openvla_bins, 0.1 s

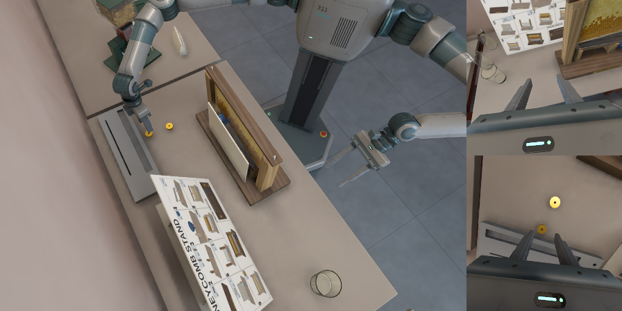R -375 -133 1253, 0 44 90, 66 68 -33, 54. L 352 65 1013, -63 58 51, -41 -81 42, 66. Base. Camera 1178, 1 -42 -91

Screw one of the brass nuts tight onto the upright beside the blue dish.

127 129 130 129 127 126 108 128 128 128 128 128 128 132 128 128 128
